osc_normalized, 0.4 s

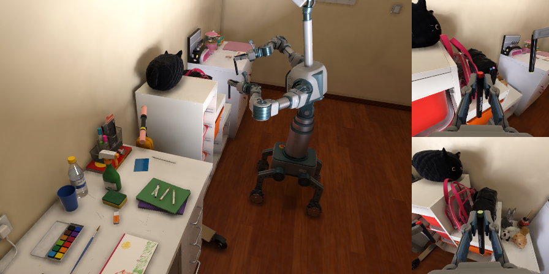R 550 -142 285, 92 25 -29, 26 -96 0, 14. L 534 80 198, 84 -54 -8, -54 -84 0, 14. Base. Camera 212 1926 1053, 20 -79 -58, -96 -28 4

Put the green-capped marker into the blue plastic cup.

[0.000, 0.000, 0.000, 0.000, 0.000, 0.000, 0.82, 0.001, 0.002, -0.001, 0.000, 0.000, 0.000, 0.82, 0.004, 0.599, 0.004]
